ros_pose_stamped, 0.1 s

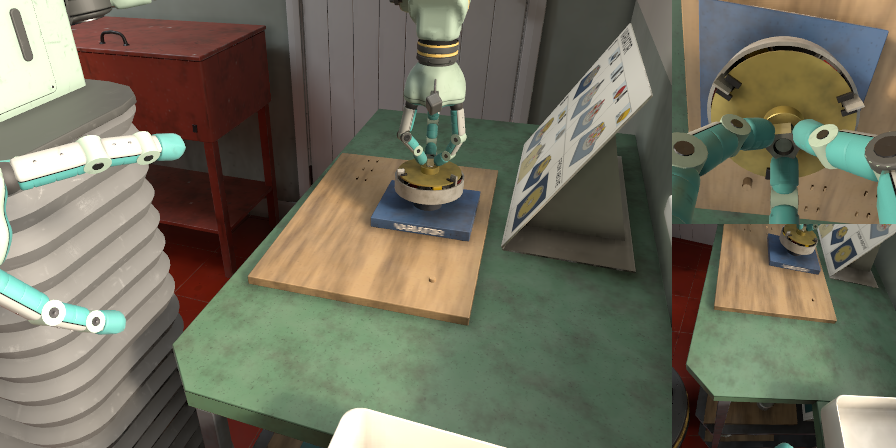R 422 -198 1115, 18 88 -45, 94 -29 -18, 142, tips 0 -82 147, 71 41 147, -71 41 147. L 564 345 945, 0 0 -100, -76 -65 0, 14, tips 0 15 146, 13 -7 146, -12 -7 146. Base. Camera 719 -473 1323, -31 79 -52, 94 35 -3
right_pose: {position: {x: 0.4218, y: -0.1985, z: 1.1153}, orientation: {x: -0.711, y: -0.467, z: -0.373, w: 0.370}}
right_gripper: {position: 0.1421}
right_thumb: {thumb_x: 0.0000, thumb_y: -0.0818, thumb_z: 0.1467}
right_index: {index_x: 0.0707, index_y: 0.0408, index_z: 0.1467}
right_middle: {middle_x: -0.0707, middle_y: 0.0408, middle_z: 0.1467}
left_pose: {position: {x: 0.5639, y: 0.3452, z: 0.9453}, orientation: {x: 0.909, y: -0.418, z: 0.001, w: 0.002}}
left_gripper: {position: 0.0135}
left_thumb: {thumb_x: 0.0000, thumb_y: 0.0149, thumb_z: 0.1456}
left_index: {index_x: 0.0134, index_y: -0.0073, index_z: 0.1459}
left_middle: {middle_x: -0.0124, middle_y: -0.0068, middle_z: 0.1462}
base: {forward: 0.0000, left: 0.0000, turn_left: 0.000}

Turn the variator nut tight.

right_pose: {position: {x: 0.4218, y: -0.1986, z: 1.1153}, orientation: {x: -0.711, y: -0.467, z: -0.373, w: 0.370}}
left_pose: {position: {x: 0.5641, y: 0.3451, z: 0.9468}, orientation: {x: 0.907, y: -0.422, z: 0.001, w: 0.002}}
left_gripper: {position: 0.0005}
left_thumb: {thumb_x: 0.0000, thumb_y: 0.0068, thumb_z: 0.1416}
left_index: {index_x: 0.0023, index_y: -0.0003, index_z: 0.1399}
left_middle: {middle_x: 0.0015, middle_y: -0.0009, middle_z: 0.1382}
base: {forward: 0.0001, left: 0.0000, turn_left: 0.000}
